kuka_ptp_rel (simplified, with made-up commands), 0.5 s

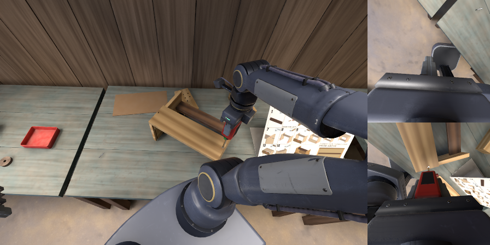R joints 18 -26 -14 131 -26 66 -30, 180 -366 329, -1 0 -100, 15 -99 -1, 42. L joints 3 12 -10 112 -22 53 0, 386 322 283, 1 0 -100, 0 -100 0, 0. Torso joints 591. Base. Head -38 56. Camera 26 -41 832, 44 -34 -83, -61 -79 0

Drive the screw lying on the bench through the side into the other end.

R: GRIP(31.8)
